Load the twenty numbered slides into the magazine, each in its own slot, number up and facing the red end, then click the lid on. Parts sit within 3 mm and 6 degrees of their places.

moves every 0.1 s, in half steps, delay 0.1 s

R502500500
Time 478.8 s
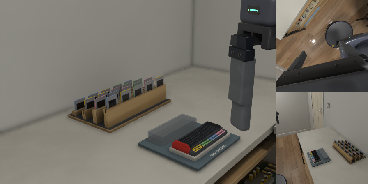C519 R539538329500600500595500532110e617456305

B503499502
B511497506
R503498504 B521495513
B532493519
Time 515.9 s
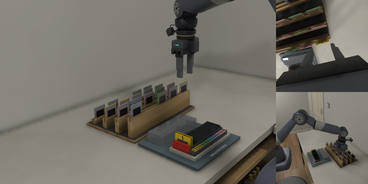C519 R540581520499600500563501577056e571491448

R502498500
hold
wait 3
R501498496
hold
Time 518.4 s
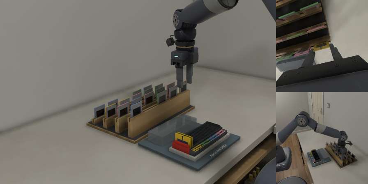C519 R540590521501600500565499576049e570494450

R497458462500480500500
R496466446500470500500
R495478436498464500500
R494486432498462500500
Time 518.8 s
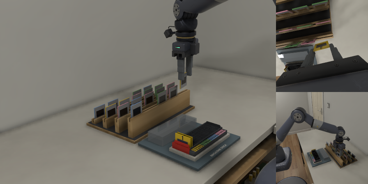C519 R539582515500600501556499583049e571486444

R494492432500464500500
R494496432500464500500
R494498432498462500500
R494500434498462500500
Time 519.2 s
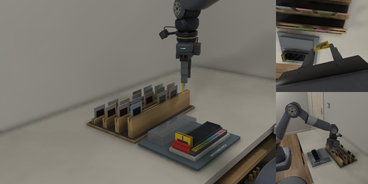C519 R537579499500600501528499596049e572477434

R494502434500462500500
R494504432500462500500
R494504432498462500500
R494504432498464500500
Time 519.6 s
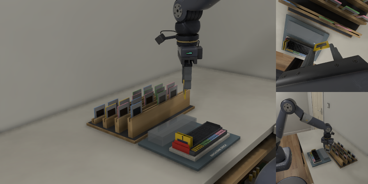C519 R536580485500600501499499600049e572472426

R494506432500464500500
R494508434500462500500
R494508434500462500500
R494510434498464500500
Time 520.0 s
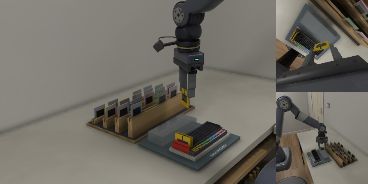C519 R534582470500600501471500596049e572468418

R494510434498464500500
R494512434500462500500
R494514434500462500500
R496514442498468500500
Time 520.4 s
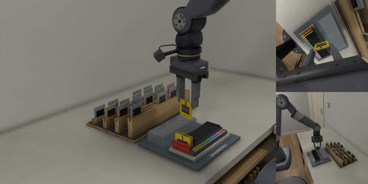C519 R532584456500600500446500584049e572465412

R496514452498474500500
R498514466500480500500
R500512478500486500500
R500508488
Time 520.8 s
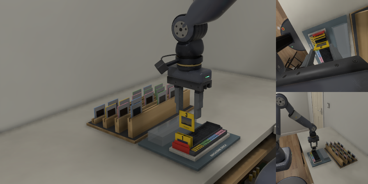C519 R531587446500600500431500572049e571464408

hold
hold
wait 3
R502500502
hold
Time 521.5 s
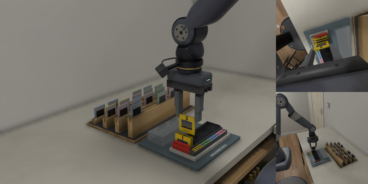C519 R531589444500600500428500569049e571464408

R502500502
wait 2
R500510500500500502500
R498524500
R500532500
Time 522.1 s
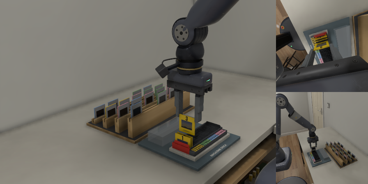C519 R531590444500600500427500569049e570465409

R502536500
R502534500
R500532500
R500528500
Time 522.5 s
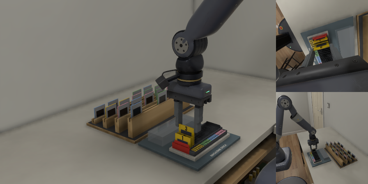C519 R531597444500600500428500569049e566468413

R502524500
R502514500
hold
hold
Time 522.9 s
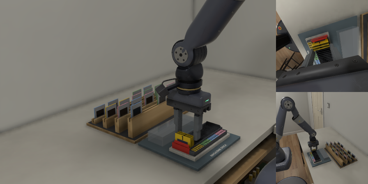C519 R531602444500600500428500569049e563470415

R502502500500500500510
R502502500500500500506
hold
hold
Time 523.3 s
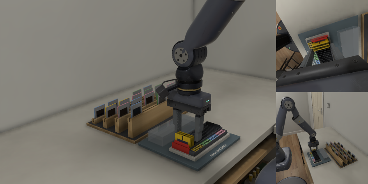C519 R531603444500600500428500569055e562471416

R500488500
R500470500
R495452505500504502500
R486442513500514500500
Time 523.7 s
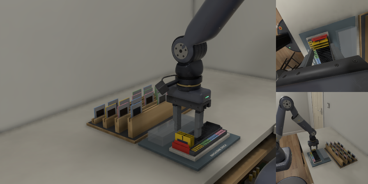C519 R530598444499600500428499569055e564469414

R474444523500524500500
R461452533500532500500
R454464539500536500500
R454476539500538500500
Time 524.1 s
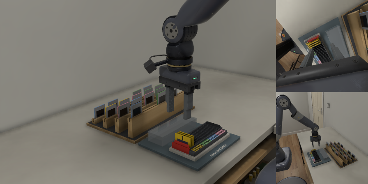C519 R525588449499600500440499580055e567467411

R454482537500538500500
R452486537500538500500
R454488539500538500500
R454490539500538500500
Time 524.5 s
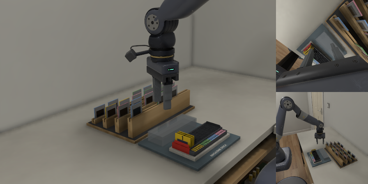C519 R513584458500600500468500595055e563470414

R454492539500538500500
R454494539500536500500
R454496539500536502500
R452498539500538502500
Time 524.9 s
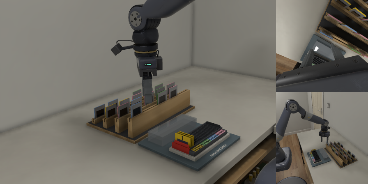C519 R503582467500600500496500600055e556476420

R454500537500538500500
R454502537500538500500
R454502539500538500500
R454504539502538502500
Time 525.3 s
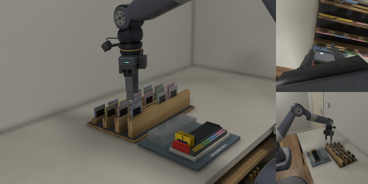C519 R492582475500600500525500597055e550484425

R454508539502538502500
R454510539500538500500
R458512536500536500500
R463516531500530502500
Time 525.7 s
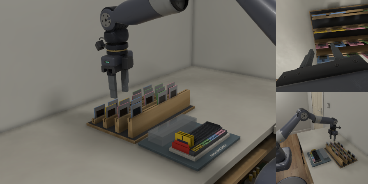C519 R483584483500600500548500587055e543495431

R474518523500522502500
R482520515500516500500
R491516508
hold
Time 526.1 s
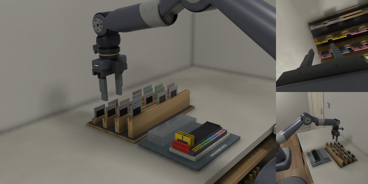C519 R476588488500600499564500577055e538506435

R502500500502502502500
R502498500
R502498500500500500500
hold
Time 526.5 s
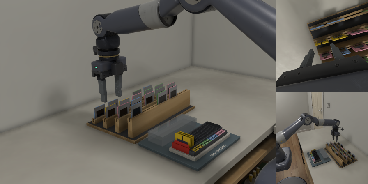C519 R476589488500600500565500576055e537506435

hold
R502514500
R502530500
R504540499
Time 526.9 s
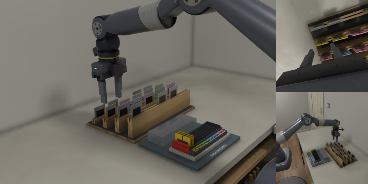C519 R476592489500600500565500576055e537507436

R504538499
R502526500
R502510500
R502502500
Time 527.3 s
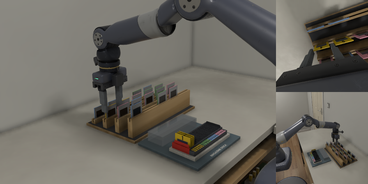C519 R476599489500600500565500576055e536510437

hold
R502500500500498502490
hold
R502498500500500500500
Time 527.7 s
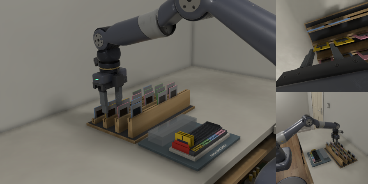C519 R476599489499600500564500577050e536511437

hold
R502494498
R504480497
R504462499
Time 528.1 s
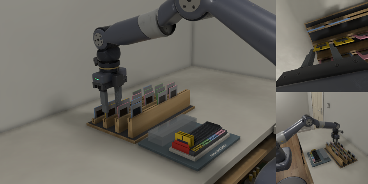C519 R476598489500600500564500577049e536510437

R508442497500496500500
R515428491500492500500
R529424479500480500500
R541432470500470500500
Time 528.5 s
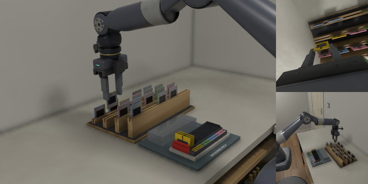C519 R478586487500600500561500580049e538504434

R549446465498466500500
R551462465498464498500
R549472465500464500500
R548480463500464500500
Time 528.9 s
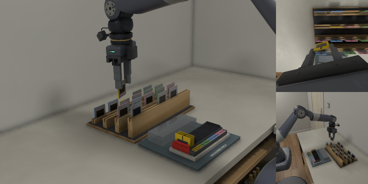C519 R486576481500600500541500591049e547489428

R550486463500464500500
R550490463500464500500
R549492465500464498500
R548496463500464498500
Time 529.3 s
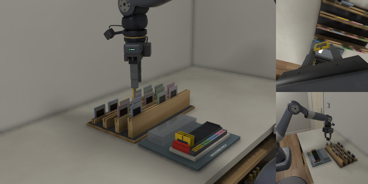C519 R498573472499600500511500599049e554478422

R548500463500464500500
R551502465500466500500
R551504465498466500500
R549506465498464500500
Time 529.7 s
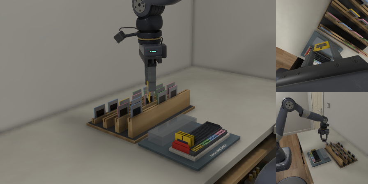C519 R507573465500600500488500599049e561472416

R549510465500464500500
R548512463500464500500
R548516463500464500500
R549518465500464500500
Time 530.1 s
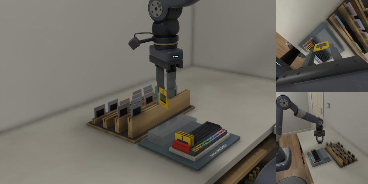C519 R518576456499600500458500591049e567467411

R549522465500464500500
R549528465500466498500
R543532468500470498500
R536536473500474500500
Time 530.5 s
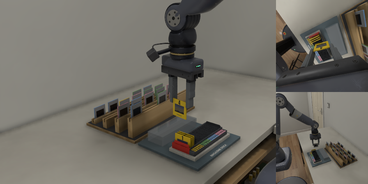C519 R528582449500600500436500577049e572464408

R523534482500482500500
R514528489500490500500
R506514497
R502504500
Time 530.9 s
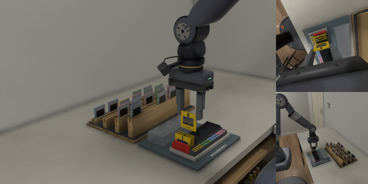C519 R532589446500600500427500569049e571464408

hold
hold
R502514500
R500530500
R500538500
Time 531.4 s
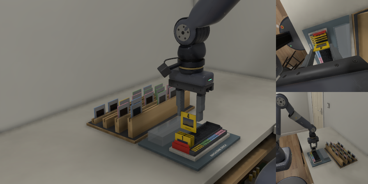C519 R532590446500600500428500569049e570465409

R502538500
R502534500
R502530500
R500528500
